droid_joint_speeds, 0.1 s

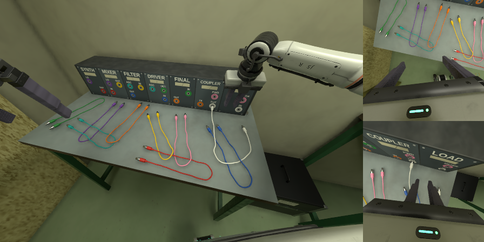R joints 97 50 -91 93 -99 85 -123, 569 -297 129, 29 -7 -95, -25 -97 -1, 30. L joints 102 68 -68 113 96 -107 46, 431 330 259, 29 0 -96, 0 -100 0, 128. Torso joints 358. Base. Head -8 45. Camera 151 -11 470, 70 -9 -71, -13 -99 0

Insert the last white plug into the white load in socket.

[-0.07, 0.73, -0.01, 0.62, -0.07, -0.07, -0.34, 0.77, 0.00, 0.00, 0.00, 0.00, 0.00, 0.00, -0.01, 0.00, 0.000, 0.000, 0.000, 0.00, 0.00, 0.00]
